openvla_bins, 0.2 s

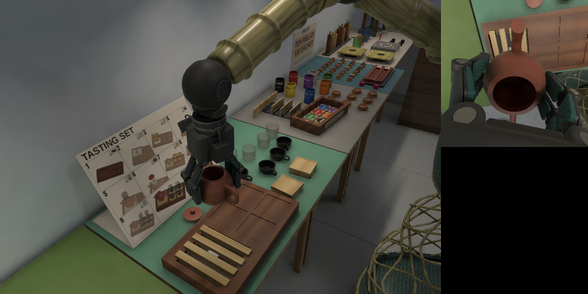R -15 82 697, 4 83 56, 87 -31 39, 83. Camera 1460, -4 -83 -56

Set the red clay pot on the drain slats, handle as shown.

128 143 137 124 80 95 175
